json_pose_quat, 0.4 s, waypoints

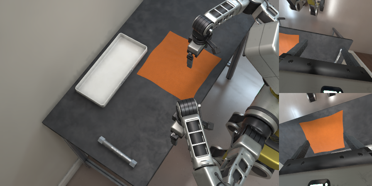R 399 -13 228, 1 0 -100, 0 100 0, 110. L 259 306 247, 1 0 -100, 0 100 0, 110. Base. Camera 69 708 1481, 30 -31 -90, -80 -60 -6
{"right": {"position": [0.399, -0.013, 0.228], "rotation": [0.003, 0.000, 1.000, -0.001], "gripper": 0.110}, "left": {"position": [0.259, 0.306, 0.247], "rotation": [0.003, 0.000, 1.000, 0.000], "gripper": 0.110}, "base": [0.000, 0.000, 0.000]}

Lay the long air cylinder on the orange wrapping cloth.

{"right": {"position": [0.404, -0.013, 0.225], "rotation": [0.000, 0.000, 1.000, 0.000]}, "left": {"position": [0.263, 0.306, 0.245], "rotation": [0.000, 0.000, 1.000, 0.000]}, "base": [0.077, -0.001, -0.029]}
